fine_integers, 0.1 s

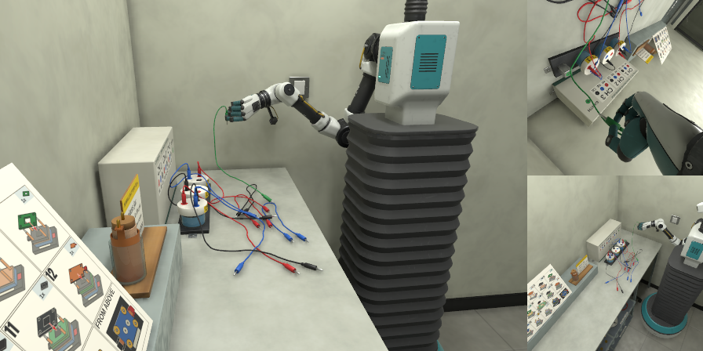R 574 -225 265, 97 -22 -13, 18 95 -25, 0, tips 20 35 106, 19 55 107, 6 45 62, -11 43 56, -23 41 51. Base. Camera 605 1183 512, -12 -94 -33, -99 13 0
57379,-22526,26459,-262,17159,-3546,12,2002,3537,10599,1872,5549,10747,633,4548,6207,-1067,4290,5565,-2253,4144,5084,0,0,0

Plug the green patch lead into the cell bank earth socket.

59164,-22559,24551,-502,16884,-3713,0,2119,4616,10116,2060,4557,10062,633,4545,6171,-1081,4295,5542,-2208,4140,5108,-4,-8,-1
